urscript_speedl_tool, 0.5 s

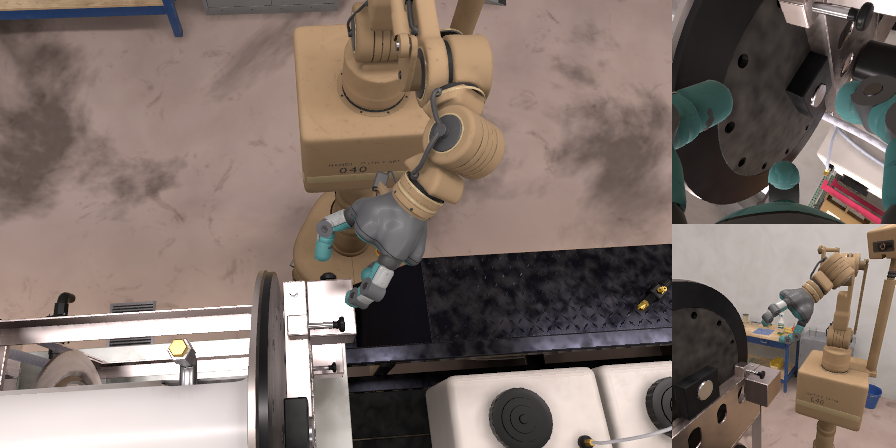R 39 674 212, -56 66 -51, 77 18 -61, 67, tips 0 -44 119, 38 22 119, -38 22 119. Camera 2374, 2 92 38, 100 -3 0

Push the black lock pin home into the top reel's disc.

speedl(in_tool([0.077, 0.083, 0.123, 0.47, -0.02, 0.29]), a=5)
rq_move(127)
set_thumb([0.000, 0.000, 0.000])
set_index([0.000, 0.000, 0.000])
set_middle([0.000, 0.000, 0.000])
